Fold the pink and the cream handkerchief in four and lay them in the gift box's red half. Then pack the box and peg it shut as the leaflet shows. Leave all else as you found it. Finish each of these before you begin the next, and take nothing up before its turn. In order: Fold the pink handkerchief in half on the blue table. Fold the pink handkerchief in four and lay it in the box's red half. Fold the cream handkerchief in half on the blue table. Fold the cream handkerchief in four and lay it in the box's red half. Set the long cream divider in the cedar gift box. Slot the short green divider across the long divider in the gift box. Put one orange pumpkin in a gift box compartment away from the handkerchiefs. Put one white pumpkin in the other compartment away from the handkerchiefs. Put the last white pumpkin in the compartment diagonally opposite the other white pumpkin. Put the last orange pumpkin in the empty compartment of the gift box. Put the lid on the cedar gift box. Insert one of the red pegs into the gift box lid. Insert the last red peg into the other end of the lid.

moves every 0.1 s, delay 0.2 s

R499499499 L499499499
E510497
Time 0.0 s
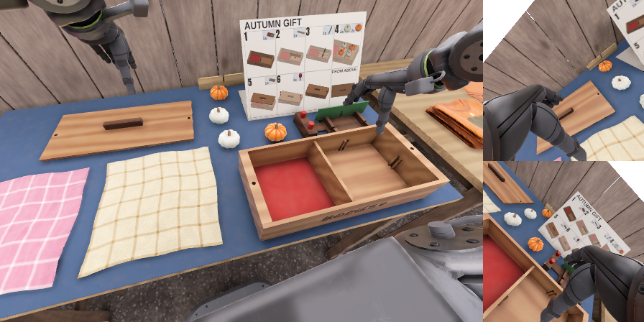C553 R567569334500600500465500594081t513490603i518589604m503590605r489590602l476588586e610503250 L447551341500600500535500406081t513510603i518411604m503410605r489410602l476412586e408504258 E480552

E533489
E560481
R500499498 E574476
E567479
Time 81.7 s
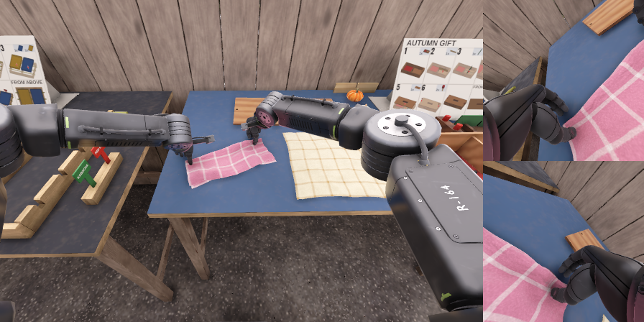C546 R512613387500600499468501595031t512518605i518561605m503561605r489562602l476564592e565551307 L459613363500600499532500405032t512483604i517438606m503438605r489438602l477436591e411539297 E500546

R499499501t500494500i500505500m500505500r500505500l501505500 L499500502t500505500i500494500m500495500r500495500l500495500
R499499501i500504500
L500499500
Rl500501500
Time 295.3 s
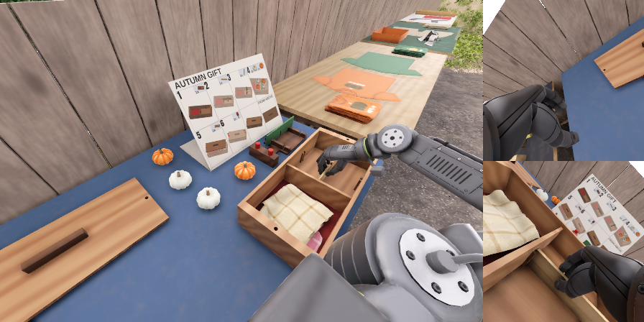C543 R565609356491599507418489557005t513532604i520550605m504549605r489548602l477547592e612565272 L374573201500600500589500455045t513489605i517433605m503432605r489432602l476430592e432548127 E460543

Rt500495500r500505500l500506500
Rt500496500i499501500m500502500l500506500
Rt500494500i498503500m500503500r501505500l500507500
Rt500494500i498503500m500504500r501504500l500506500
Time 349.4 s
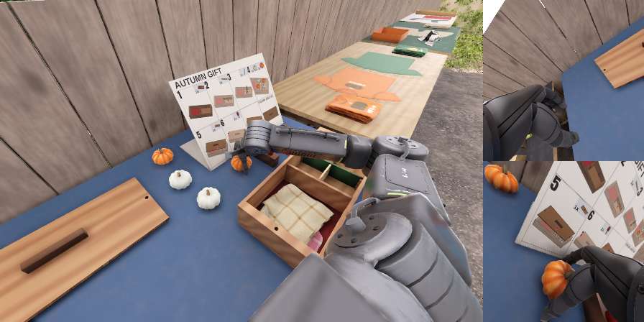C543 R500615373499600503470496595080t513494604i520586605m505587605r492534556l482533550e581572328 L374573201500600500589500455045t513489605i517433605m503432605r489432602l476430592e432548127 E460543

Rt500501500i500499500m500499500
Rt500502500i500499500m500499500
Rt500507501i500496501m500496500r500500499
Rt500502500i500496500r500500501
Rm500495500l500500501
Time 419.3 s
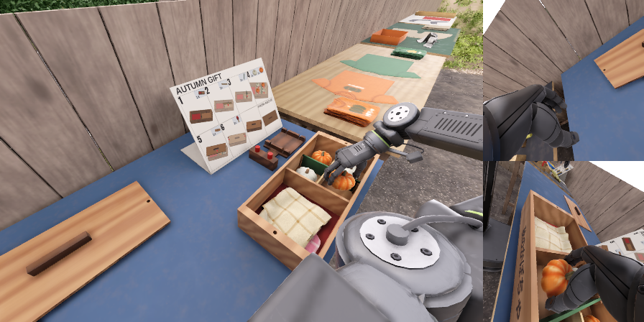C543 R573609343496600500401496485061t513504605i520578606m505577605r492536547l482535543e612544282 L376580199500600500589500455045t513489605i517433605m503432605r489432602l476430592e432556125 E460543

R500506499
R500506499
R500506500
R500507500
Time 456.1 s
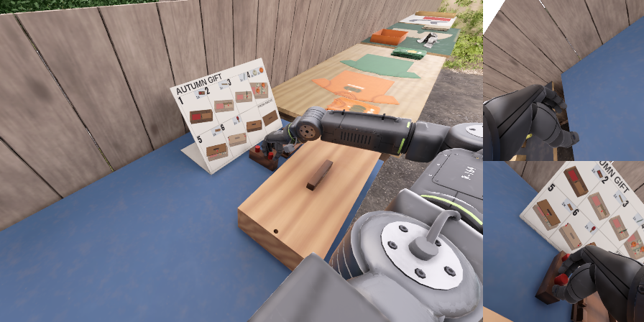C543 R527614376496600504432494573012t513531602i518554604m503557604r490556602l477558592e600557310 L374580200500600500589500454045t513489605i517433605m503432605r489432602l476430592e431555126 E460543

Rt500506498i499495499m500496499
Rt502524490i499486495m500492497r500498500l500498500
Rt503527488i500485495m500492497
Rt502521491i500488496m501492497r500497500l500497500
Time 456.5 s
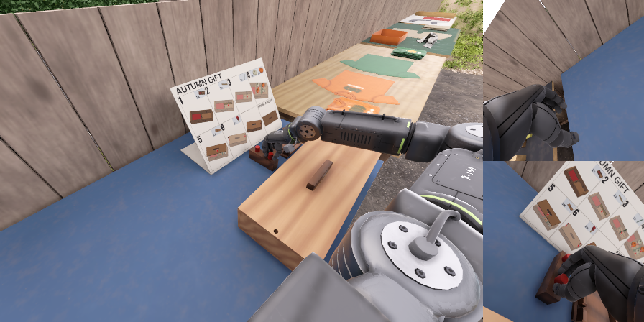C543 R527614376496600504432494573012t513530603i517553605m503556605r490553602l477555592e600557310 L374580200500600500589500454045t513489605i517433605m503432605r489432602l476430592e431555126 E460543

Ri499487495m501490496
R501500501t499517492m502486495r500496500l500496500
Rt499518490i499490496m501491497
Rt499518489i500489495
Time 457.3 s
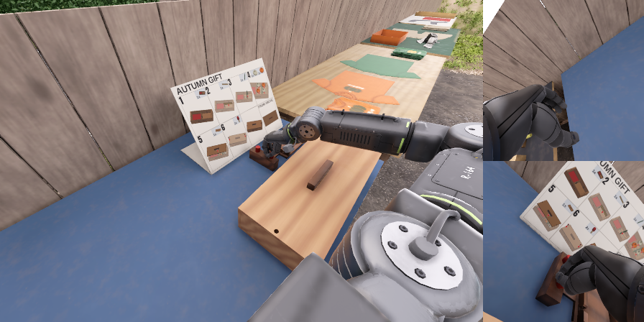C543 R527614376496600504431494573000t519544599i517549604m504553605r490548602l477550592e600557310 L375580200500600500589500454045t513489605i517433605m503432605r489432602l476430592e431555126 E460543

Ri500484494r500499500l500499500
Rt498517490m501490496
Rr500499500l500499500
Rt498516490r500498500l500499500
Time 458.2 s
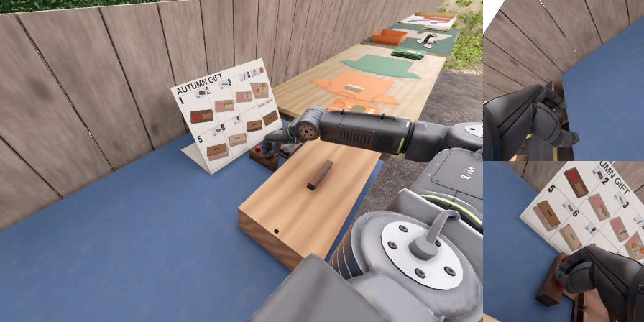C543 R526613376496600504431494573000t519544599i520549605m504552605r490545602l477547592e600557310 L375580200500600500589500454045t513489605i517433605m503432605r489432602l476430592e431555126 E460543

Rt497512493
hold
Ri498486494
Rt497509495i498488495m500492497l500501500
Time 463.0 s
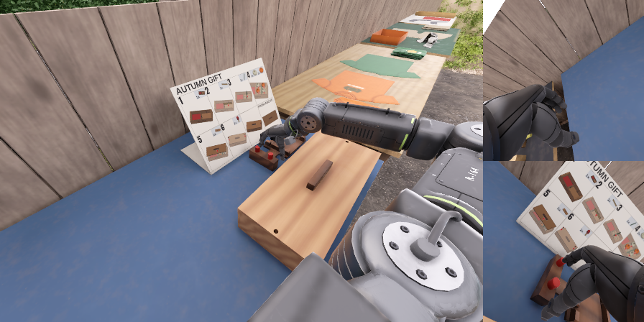C543 R527608377497600503432495573073t513498605i519583606m505585605r491534555l482533550e600556310 L374580200500600500589500454045t513489605i517433605m503432605r489432602l476430592e431555126 E460543

Rt500507501i500496501m500494500
R500500500t500499500i500501500m500499500
Rt500502500i499500500m500498500
Rt500514500i499493500m500493500r500500499l500500499
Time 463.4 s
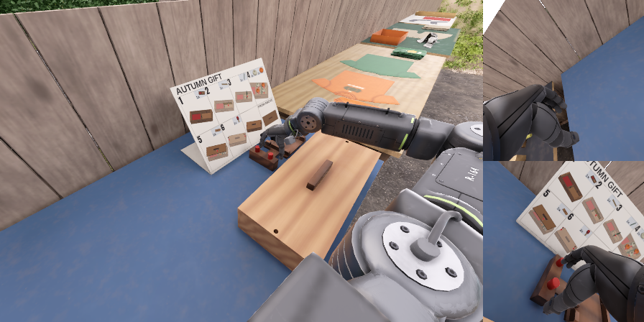C543 R527608377497600503432495573067t513501606i520581606m505581605r491534555l482533550e600556310 L374580200500600500589500454045t513489605i517433605m503432605r489432602l476430592e431555126 E460543

Rt500499499i500499499m500499500r500500501l500500501
Rt500504500i500499500m500496500r500500501l500501500
Rt500493499i501503499m500501500r500500501l500500501
Rt500499500i500499500m500498500
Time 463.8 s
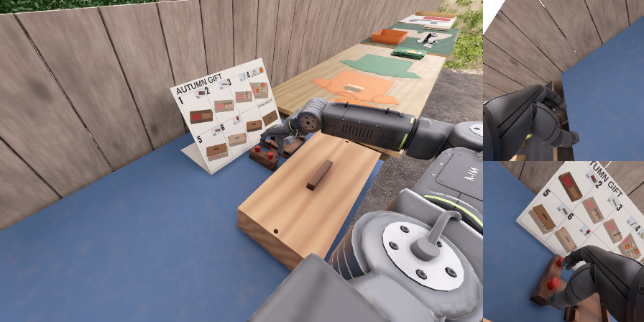C543 R527608377497600503432495573062t513504605i519579606m505578605r492534555l482533550e600556310 L374580200500600500589500454045t513489605i517433605m503432605r489432602l476430592e431555126 E460543

Rt500510500i500494501m500494500r500500498l500500499
R501499500t500500499i500498500m500498500r500501500l501500500
Rt500500499i500498499r500500501
Rr500500501
Rt500498500
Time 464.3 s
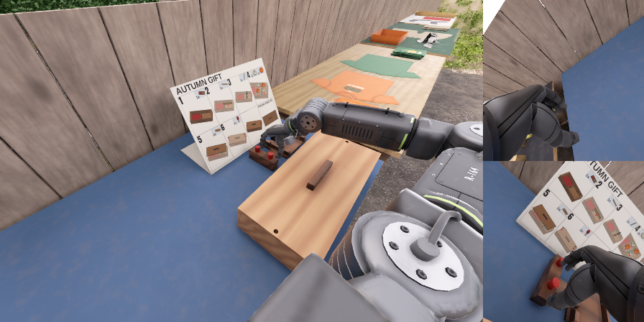C543 R527608377497600503432495573055t513507605i520576606m505574605r492534555l482533550e600556310 L374580200500600500589500454045t513489605i517433605m503432605r489432602l476430592e431555126 E460543

Rt500502500i500497500m500497500
R500500500t500506500i500496501
Rt500501500i500498500m500499500
Rt500506500i500496500m500497500
Rt500501500i501500500m500499500
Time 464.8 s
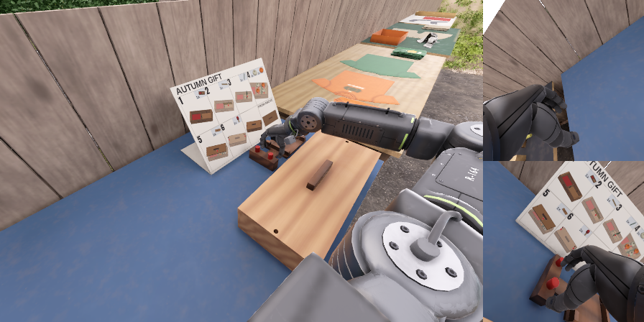C543 R527608377497600503432495573053t513507605i520573606m505573605r492534556l483533550e600556310 L374580200500600500589500454045t513489605i517433605m503432605r489432602l476430592e431555126 E460543

Rt500501500i500499500
Rt500509499i500495500m500495499r500500499l500500499
R500499500t500503500i500497500m500497500r500500499l499500500
Ri500499500m500499500r500500501l499500500
Rt501513498i500493499m500493499r500500499l500500499
Rt500501500i500497500m500497500r500500501l501500500
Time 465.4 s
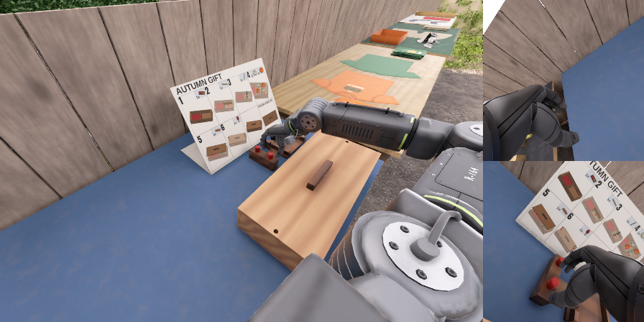C543 R527608377497600503432495573042t513514604i520568605m505568605r492534555l482533550e600556310 L374580200500600500589500454045t513489605i517433605m503432605r489432602l476430592e431555126 E460543

Rt500501500i500496500m500496500
Rt499495501
hold
R501500500t500499500i500499500
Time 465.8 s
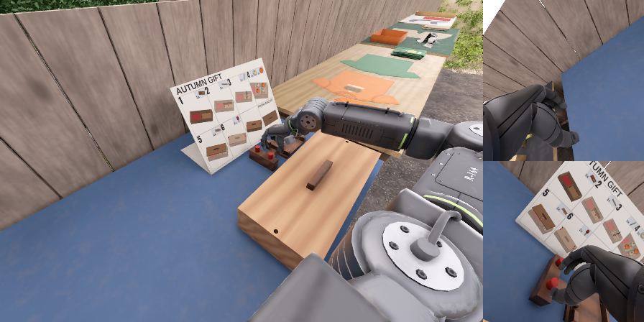C543 R527608377497600503432495573035t513516604i520564605m505564605r492534556l482533550e600556310 L374580200500600500589500454045t513489605i517433605m503432605r489432602l476430592e431555126 E460543

R501501500m500499500
R500503500t500501500
R500506500t500504500i500499500r500500499
R500508499t500501500
R500509499t500504500i500498500m500499500
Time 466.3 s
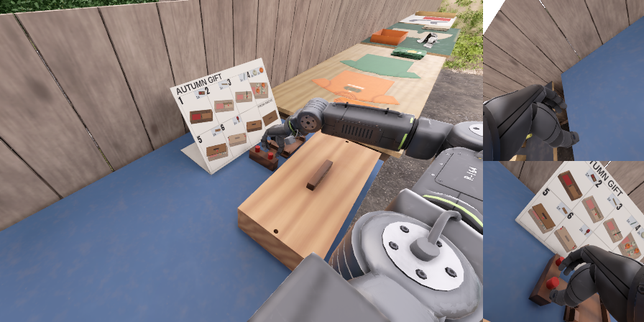C543 R527609377497600503432496573034t513516604i520563605m505563605r492534556l482533550e600556310 L374580200500600500589500454045t513489605i517433605m503432605r489432602l476430592e431555126 E460543

R500510499t501512498i499494499m500494499r500500498l500500499
R500508500t500501500i500498500m500498500r500500501l500500501
R500506500t500497500r500500501l500500501
Rl500500501
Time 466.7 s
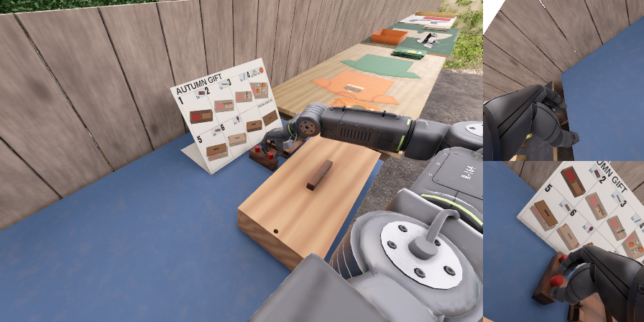C543 R527613377497600503432495573022t513524604i519559605m505559604r492534554l482533549e599556311 L374580200500600500589500454045t513489605i517433605m503432605r489432602l476430592e431555126 E460543

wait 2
Rt500501500i500499500
Rt500503500m500499500
R500500499t500501500i500500501m500500501
Rt500503500i500499500m500499500
Rt501510498i500495499m500495499r500500498l500500498
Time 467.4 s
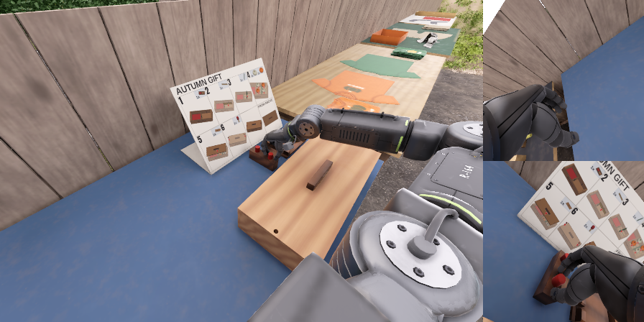C543 R527613377497600503432495573027t513520604i520559605m505560605r492534556l482533550e599556311 L374580200500600500589500454045t513489605i517433605m503432605r489432602l476430592e431555126 E460543

Rt500501500i500498500m500499500r500500499l500500499
Rt500504499i500496499m500497499
Rt499499501i500499500m500498500r500500501l500500501
Rm500499500
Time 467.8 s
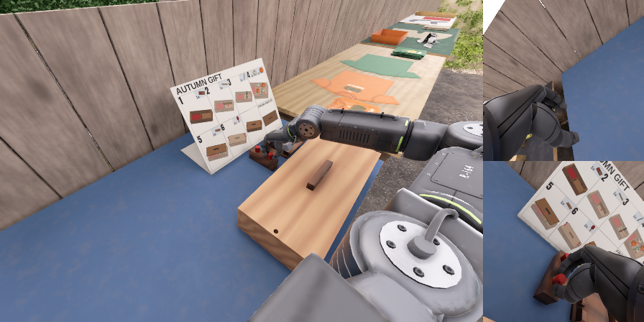C543 R527614377497600503432495573019t513524604i520556605m505557605r492534555l482533549e599556311 L374580200500600500589500454045t513489605i517433605m503432605r489432602l476430592e431555126 E460543

Rt500497501i500501501m500501501
Rt500499500i500501500m500501500
Rt501508498i500497499m500496499r500500499l501500499
Rt500502500i500498500m500497500r500501500l501500500
Rt500505499i500497500m500498500r500500499
Rt501510497i499495499m500496499r500500498l500500498
Rt502518494i499491497m500492497
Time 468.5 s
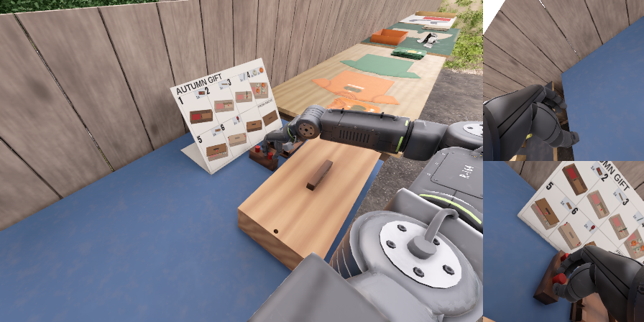C543 R527614377497600503432495573015t513527604i520554605m505554605r492534555l482533550e599556311 L374580200500600500589500454045t513489605i517433605m503432605r489432602l476430592e431555126 E460543

Rt502516494i499491497r500500497
Rt501514495i499491497m500492497l501500498
R501499498t501514495i498491497r500500498
Rr500500498l501501498
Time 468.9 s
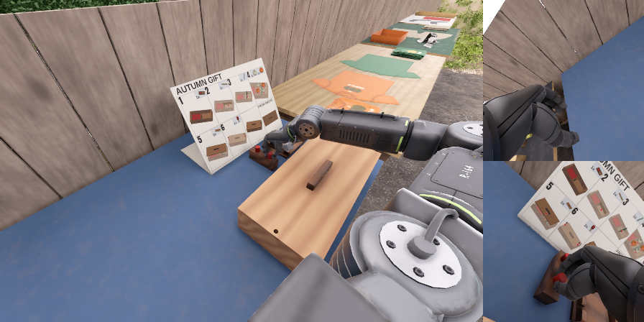C543 R527614377497600503432495573010t513530603i520553605m505553605r492534552l482533548e599556311 L374580200500600500589500454045t513489605i517433605m503432605r489432602l476430592e431555126 E460543

Rr500500498l500500498
R500500499
Rr500500498l500500498
hold
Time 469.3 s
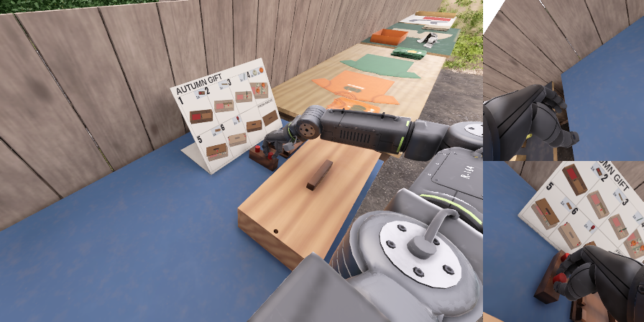C543 R527614377497600503432495573010t513530603i519553605m505553604r492534550l482533545e600556310 L374580200500600500589500454045t513489605i517433605m503432605r489432602l476430592e431555126 E460543

hold
hold
Rr500501499l500501499
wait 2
R500499500
R500498500r499501499l500501500
R500496500
R500494499
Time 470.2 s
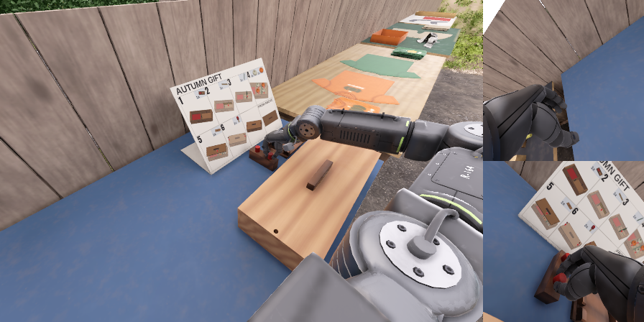C543 R527614377497600503432495573010t513530603i519553605m505553604r492534548l482534543e599556310 L374580200500600500589500454045t513489605i517433605m503432605r489432602l476430592e431555126 E460543

R500493499
R500492499
R500492500
R500492500
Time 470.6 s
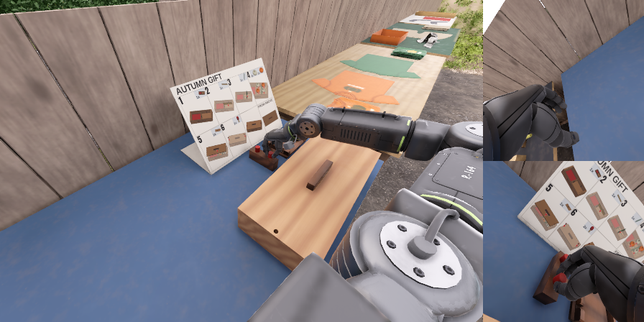C543 R527611377497600503432495573010t513530603i519553605m505553604r491535547l482535543e600556310 L374580200500600500589500454045t513489605i517433605m503432605r489432602l476430592e431555126 E460543

R500493499
R501493499
R500493499
R500492500
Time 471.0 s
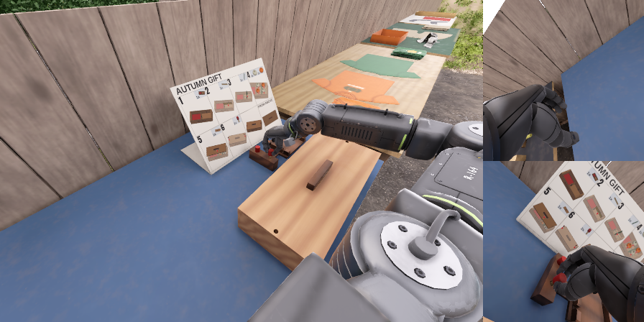C543 R527609377497600503432495573010t513530603i519553605m505553604r491535547l482535543e600556310 L374580200500600500589500454045t513489605i517433605m503432605r489432602l476430592e431555126 E460543

R500492500
R501492500
R501493499
hold
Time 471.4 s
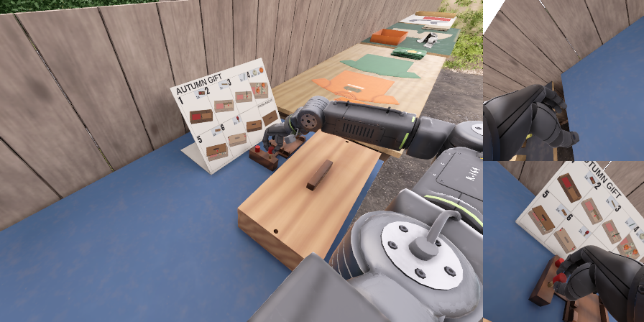C543 R527607377497600503432496573010t513530603i519553605m505553604r491535547l482535543e600556310 L374580200500600500589500454045t513489605i517433605m503432605r489432602l476430592e431555126 E460543

hold
R500499500
hold
hold
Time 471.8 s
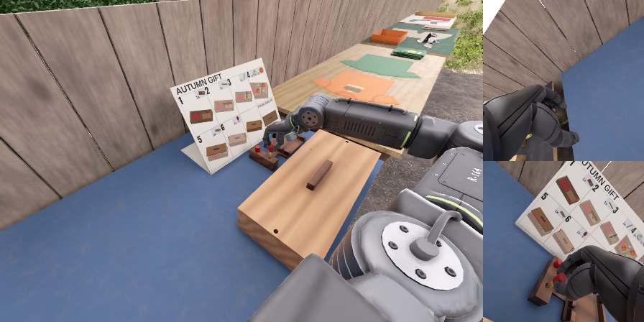C543 R527605377497600503432495573010t513530603i519553605m505553604r491535547l482535543e600556309 L374580200500600500589500454045t513489605i517433605m503432605r489432602l476430592e431555126 E460543

R500497500
R500493499
R500485499
R501478500
R502470501500501500500
R505466501
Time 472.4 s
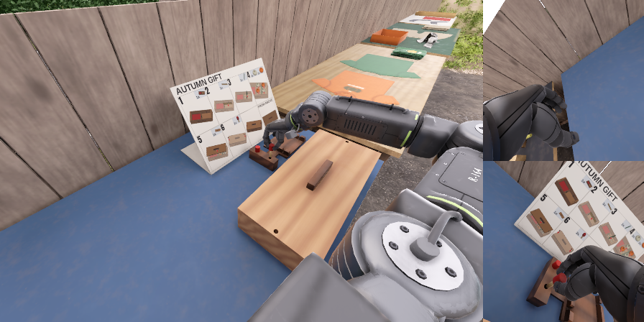C543 R527602377497600503432495573010t513530603i519553605m505553604r491535547l482535543e600556309 L374580200500600500589500454045t513489605i517433605m503432605r489432602l476430592e431555126 E460543

R512464502500502500500
R521467503
R531475503e509503487
R539484503500501500500e511505482
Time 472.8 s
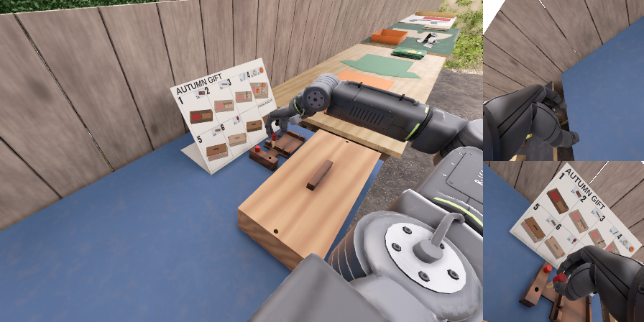C543 R530591378497600503434495575010t513530603i519552605m505553604r491535547l482535543e601555308 L374580200500600500589500454045t513489605i517433605m503432605r489432602l476430592e431555126 E460543

R544491502e511506480
R546495502500502500500e511506480
R547498502
R547500502500502500500
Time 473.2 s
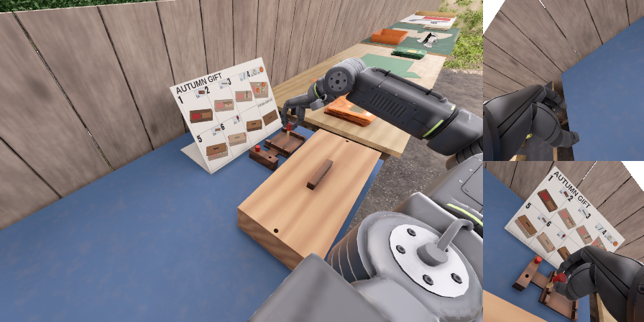C543 R543585378497600503434495575010t513530603i519552605m505553604r491535547l482535543e605557302 L376580199500600500589500455045t513489605i517433605m503432605r489432602l476430592e432556125 E460543

R546499502
R546499503501502499500
R546499504
R546499504
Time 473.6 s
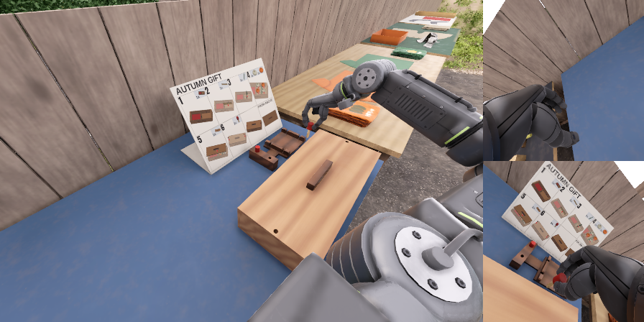C543 R560585379496600504436495577010t513530603i519552605m505553604r491535547l482535543e608558295 L374580200500600500589500454045t513489605i517433605m503432605r489432602l476430592e431555126 E460543

R545499504500501500500
R545500505500502500500
R543502505
R539505505e500504498
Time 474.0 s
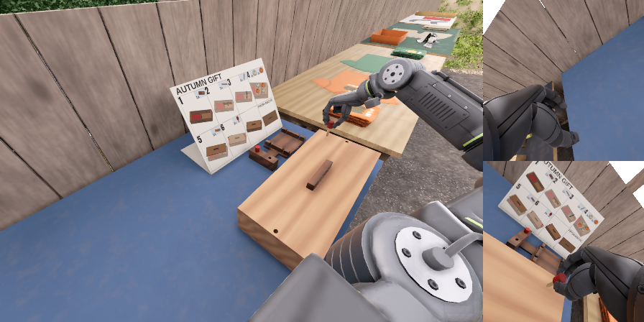C543 R576585381496600504436495577010t513530603i519552605m505553604r491535547l482535543e610560292 L376580199500600500589500455045t513489605i517433605m503432605r489432602l476430592e432556125 E460543

R532509503e500504499
R524511503e499506500
R515511502e500504500
R507509501t500515495i499492498r500501500 Le500501499
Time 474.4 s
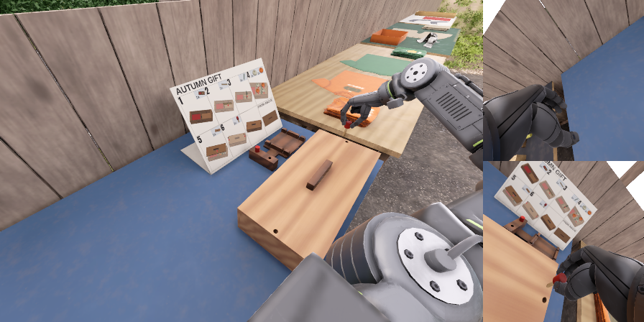C543 R589587382496600504438494578010t513530603i519552605m505553604r491535547l482535543e609560292 L374580200500600500589500454045t513489605i517433605m503432605r489432602l476430592e431555126 E460543

R502506500
hold
R500501499t500509497i500495498m500495498
hold
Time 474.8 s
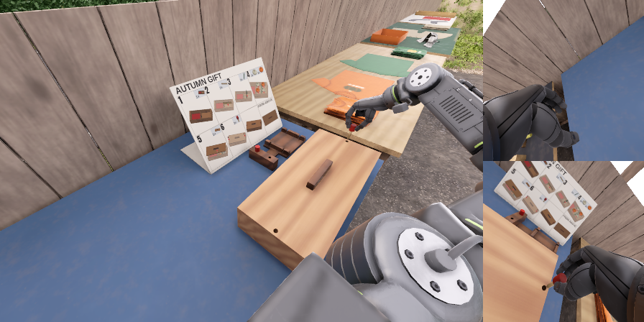C543 R592590383497600504437495578010t512530604i520552605m505553605r491536547l482535543e610560292 L375580199500600500589500455045t513489605i517433605m503432605r489432602l476430592e432556125 E460543

hold
Rt501510497
R499500499
R499501498
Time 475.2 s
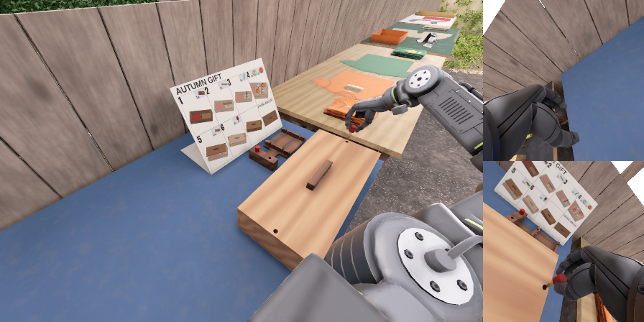C543 R592590382497600504438495578011t512529604i521552605m505553605r491536547l482535543e609560291 L374580200500600500589500454045t513489605i517433605m503432605r489432602l476430592e431555126 E460543

R499502498
R499503498
R499504499
R499504499t502510496i499496499
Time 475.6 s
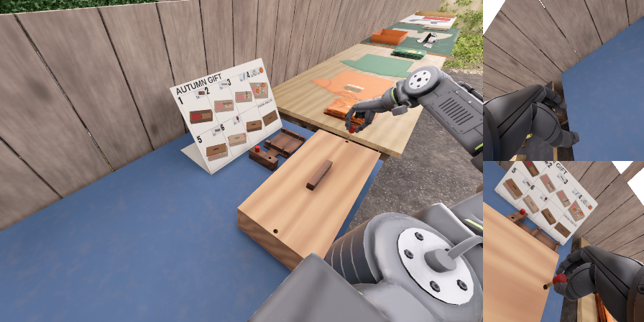C543 R592591382497600504438495578011t512529604i521552604m505553605r491536547l482535543e609560291 L374580200500600500589500454045t513489605i517433605m503432605r489432602l476430592e431555126 E460543

R500504499
R500504499
R500504500
R500505500
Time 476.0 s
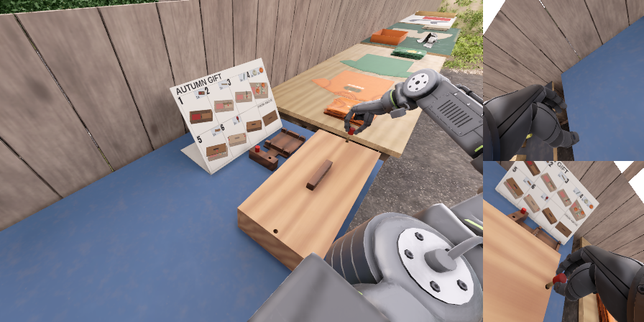C543 R592592382497600504438495578011t512529603i521552605m505553605r491536547l482535543e610561290 L374580200500600500589500454045t513489605i517433605m503432605r489432602l476430592e431555126 E460543

R500505500
R500506500t502512496i498494498
R500506500t503513495i498493498m499493497e500504498
R500507500t503515495i498492498m499492497e500504498
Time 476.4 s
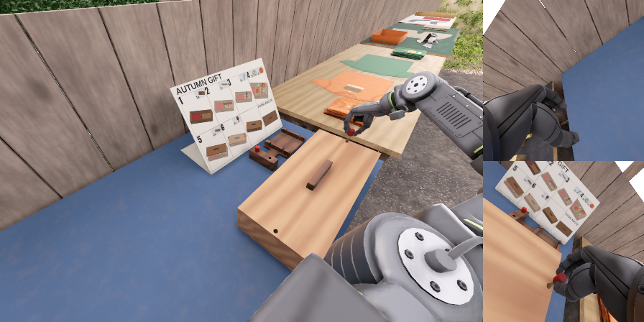C543 R592593382497600504438495578011t513529603i521552605m505553604r491536547l482535543e610561291 L374580200500600500589500454045t513489605i517433605m503432605r489432602l476430592e431555126 E460543

R500507500e500503499
R500507500m500493498e500503499
R500507500i499491497
R500506500
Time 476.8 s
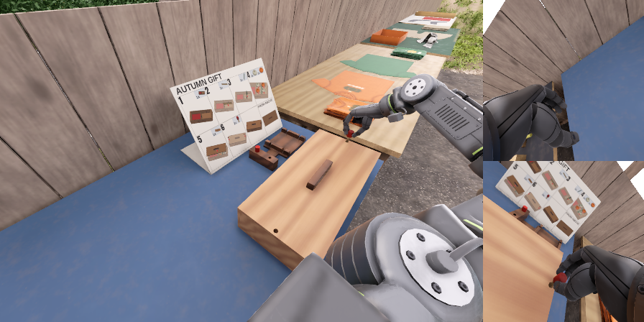C543 R592596382497600504437494578010t514530603i520553605m504552604r491536547l482535543e610562291 L376580199500600500589500455045t513489605i517433605m503432605r489432602l476430592e432556125 E460543

R500506500
R500506500
R500507500
R500507500
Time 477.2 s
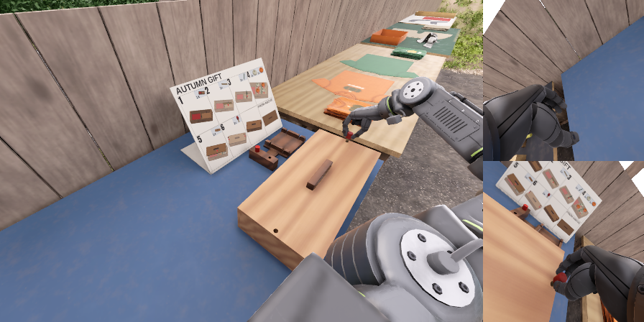C543 R592597382497600504437494578009t514530603i521552605m504552605r491536547l482535543e610563291 L376580199500600500589500455045t513489605i517433605m503432605r489432602l476430592e432556125 E460543

R500507500
R500506500
R500506500
R500505500
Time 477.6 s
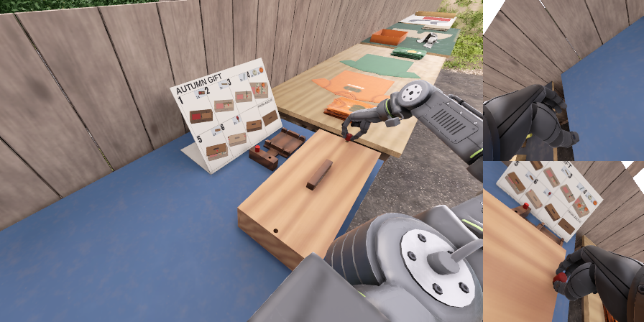C543 R592599382497600504437494578009t514530603i521552605m504552605r491536547l482535543e610563290 L376580199500600500589500455045t513489605i517433605m503432605r489432602l476430592e432556125 E460543

R500505500t501514495m501493497
R500505500
R500505500
R500505500
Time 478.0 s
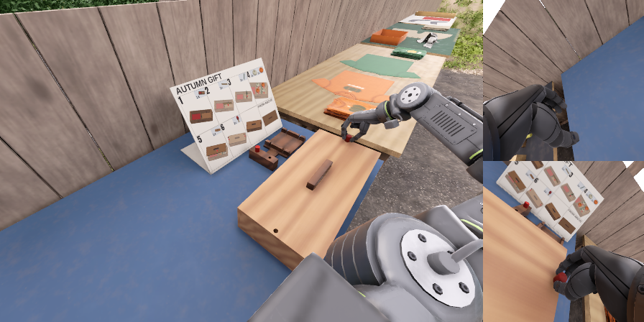C543 R592600382497600504437494578010t514530603i521552605m505553605r491536547l482535543e610563290 L376580199500600500589500455045t513489605i517433605m503432605r489432602l476430592e432556125 E460543

hold
R500500500
hold
hold
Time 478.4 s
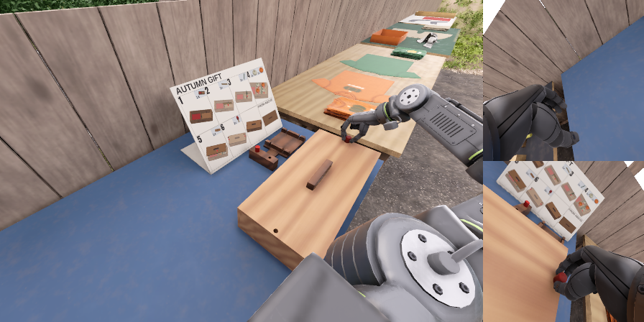C543 R592601382497600504437495578010t513530603i521552605m505553605r491536547l482535543e610563290 L376580199500600500589500455045t513489605i517433605m503432605r489432602l476430592e432556125 E460543

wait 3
Rt502516493i497490496m499491496
R499501500t502520491i497488495m499489495
R499503500
R499504500
Rt503520491
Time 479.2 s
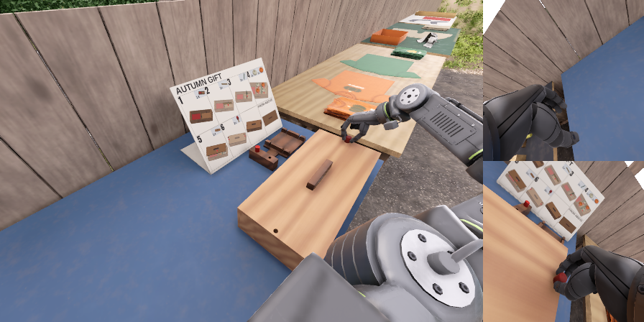C543 R592601382497600504437495578009t513530603i520552605m504553604r491536547l482535543e610563290 L376580199500600500589500455045t513489605i517433605m503432605r489432602l476430592e432556125 E460543

R500504500
hold
R500504500
R500505500
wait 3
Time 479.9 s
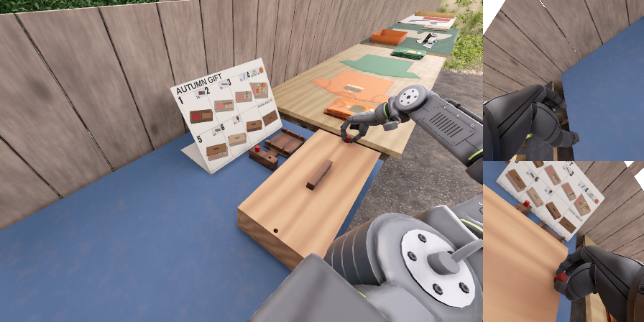C543 R592602382497600505437494578009t513531603i520552604m504553604r491536547l482535543e610564290 L376580199500600500589500455045t513489605i517433605m503432605r489432602l476430592e432556125 E460543

hold
R500505500
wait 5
R500504500
R500503500
R500502501
R500501501
R499500500
R499500500
hold
hold
hold
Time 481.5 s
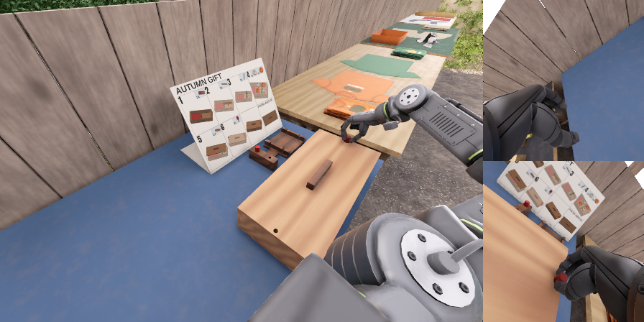C543 R592601382497600504437495578009t513531603i520552604m504553604r491536547l482535543e610563290 L376580199500600500589500455045t513489605i517433605m503432605r489432602l476430592e432556125 E460543

hold
Rt502519492i498488496m501489495
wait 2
R499499500
R499498500
R500497500
